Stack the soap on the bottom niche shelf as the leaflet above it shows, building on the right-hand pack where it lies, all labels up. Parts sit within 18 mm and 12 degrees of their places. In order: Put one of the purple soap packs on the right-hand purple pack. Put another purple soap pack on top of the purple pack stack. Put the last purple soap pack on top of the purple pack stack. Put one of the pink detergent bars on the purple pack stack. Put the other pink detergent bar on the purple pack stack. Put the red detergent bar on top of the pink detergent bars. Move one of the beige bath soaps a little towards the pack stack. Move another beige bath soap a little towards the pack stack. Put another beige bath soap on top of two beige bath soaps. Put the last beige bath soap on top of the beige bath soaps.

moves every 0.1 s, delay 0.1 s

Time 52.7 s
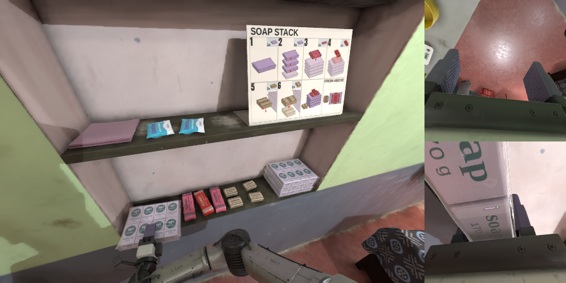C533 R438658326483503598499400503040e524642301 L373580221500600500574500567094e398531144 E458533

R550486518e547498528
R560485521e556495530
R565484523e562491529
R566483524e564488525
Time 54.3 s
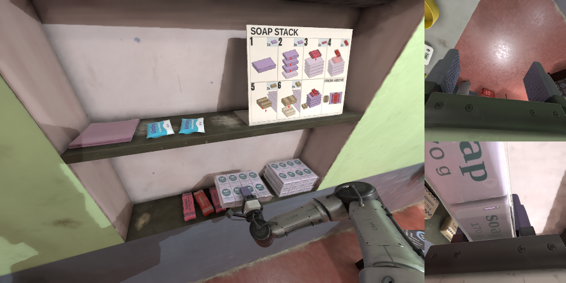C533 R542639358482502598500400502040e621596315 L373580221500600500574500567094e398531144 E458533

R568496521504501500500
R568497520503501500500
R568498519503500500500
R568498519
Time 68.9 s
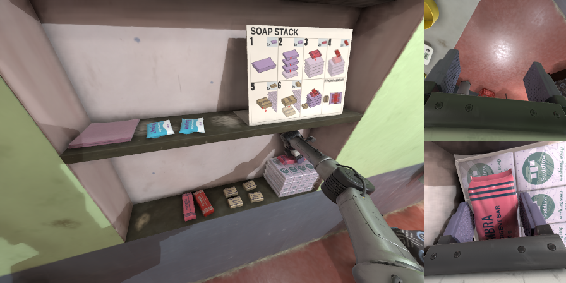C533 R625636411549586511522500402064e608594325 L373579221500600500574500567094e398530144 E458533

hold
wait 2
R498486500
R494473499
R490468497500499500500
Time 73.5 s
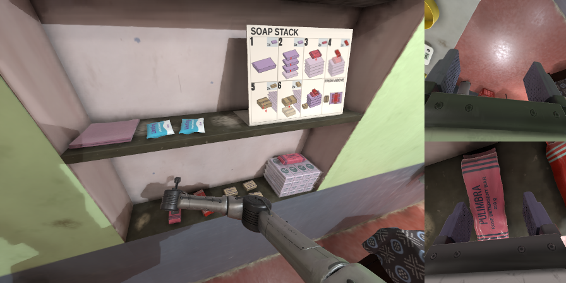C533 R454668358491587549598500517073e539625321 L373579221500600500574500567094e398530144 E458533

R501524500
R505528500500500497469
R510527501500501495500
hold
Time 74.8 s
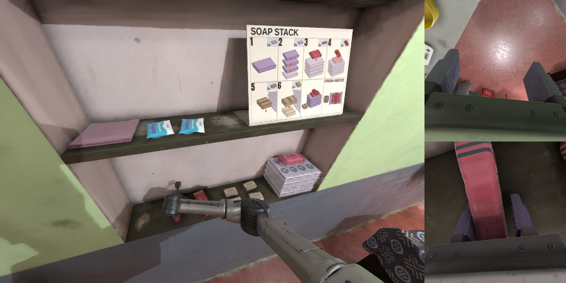C533 R454674358492587549598500517043e538626320 L373579221500600500574500567094e398530144 E458533

R502473491498500500500
R503471482494500499500
R505472469490500498500
R507475460487500497531
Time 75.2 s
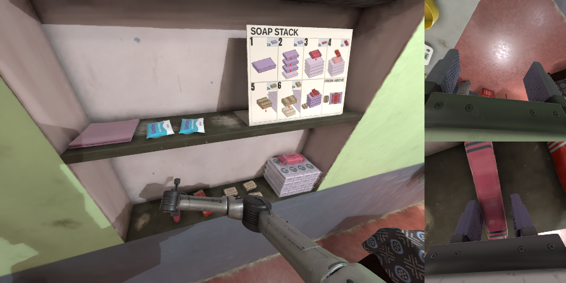C533 R455663351492590542598500517042e540624322 L373579221500600500574500567094e398530144 E458533

R506481465488500498500
R504487476492500498500
R502493488496501499500
hold
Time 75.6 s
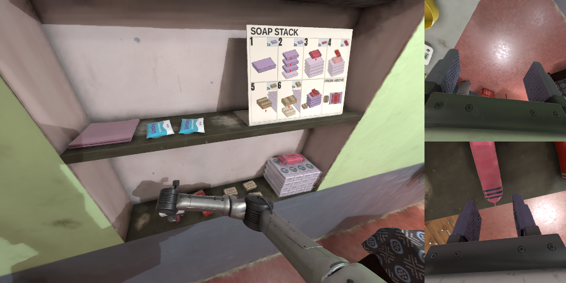C533 R457657340495595531599500517057e541624322 L373579221500600500574500567094e398530144 E458533

R500500499499500500500
hold
hold
hold
R495501506502499500500e497495502
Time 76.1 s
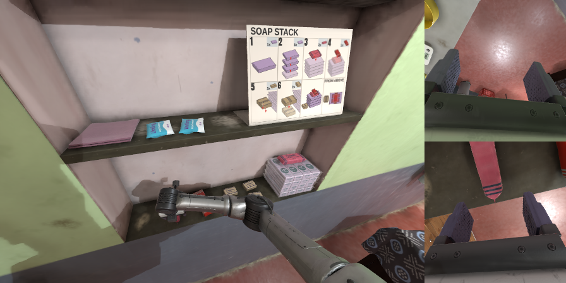C533 R457657340495595530599500517073e541624322 L373579221500600500574500567094e398530144 E458533

R489502514505499501500
R480502524508498502500
R475504529511498502500
R474503531511498502500
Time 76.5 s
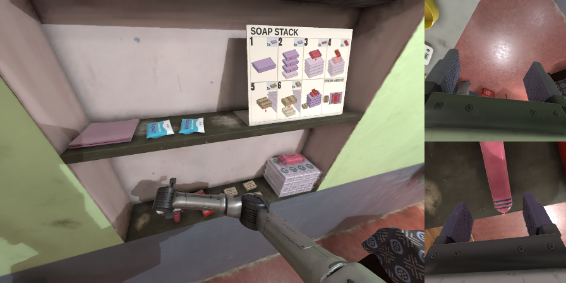C533 R450658349492591540598500519073e535622322 L373579221500600500574500567094e398530144 E458533

R477503527510498502500
R485501518507498502500
R493502509
R499506502
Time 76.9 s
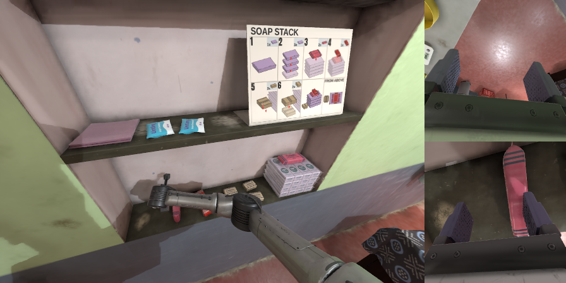C533 R444659356490587548598500522073e529620321 L373579221500600500574500567094e398530144 E458533

R500510501
R500512500
R500510500
hold
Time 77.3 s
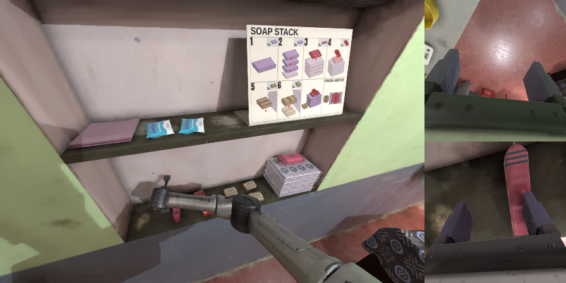C533 R444662357490587548598500522074e529621320 L373579221500600500574500567094e398530144 E458533

hold
hold
R502505500
R505504501
R510503502500500501500
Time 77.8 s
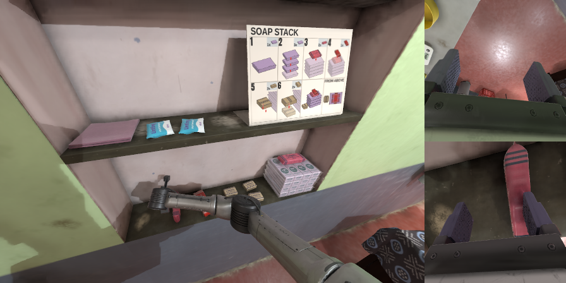C533 R444662357490587549598499522073e529621320 L373579221500600500574500567094e398531144 E458533

R515502503e516500506
R517503503e518500507
R517504503
R516506503
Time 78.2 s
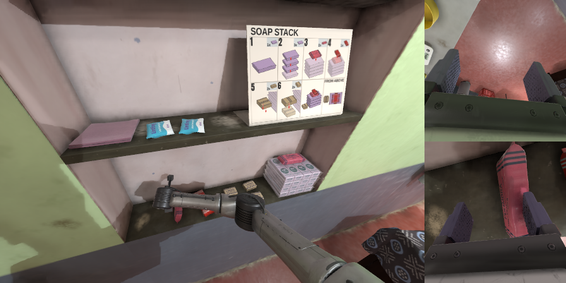C533 R449662358490587549598499521074e535621322 L373579221500600500574500567094e398531144 E458533

R516507503
R515509503
R514509503
R512510503
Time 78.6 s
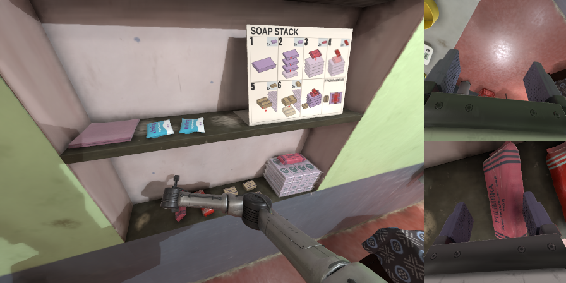C533 R456665359490587549598500522074e542623323 L373579221500600500574500567094e398530144 E458533

R511512503
R510513502
R508512502
R506510501
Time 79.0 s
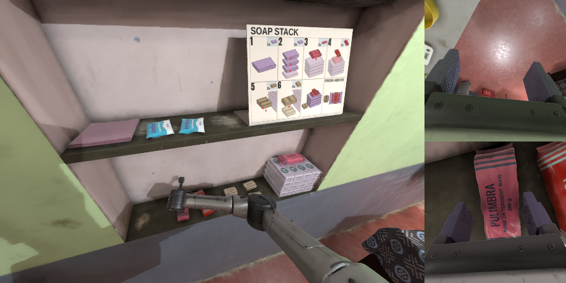C533 R460670360489587549598500522073e546625323 L373579221500600500574500567094e398530144 E458533

R504507501
R503505501
R504503502
R504502501
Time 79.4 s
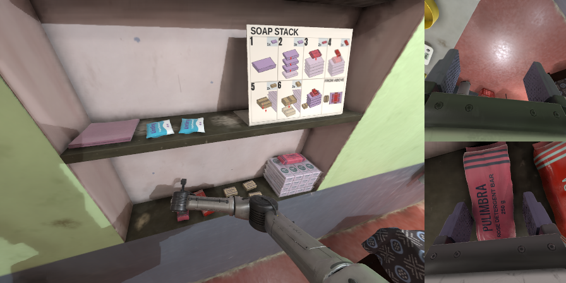C533 R462673361489587549598500522073e547626323 L373579221500600500574500567094e398530144 E458533

hold
hold
hold
R498502499500501500500
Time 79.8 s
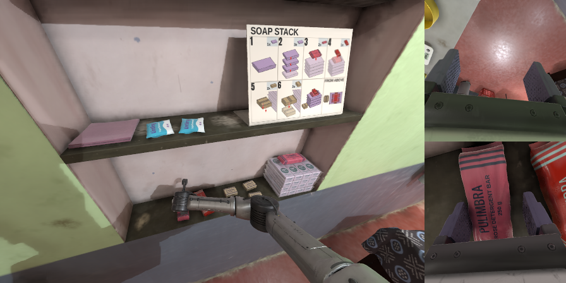C533 R463673361489587549598500522074e547626323 L373579221500600500574500567094e398530144 E458533

R497504498500502500500
R496506497500502500500
R497506498500502500500
hold
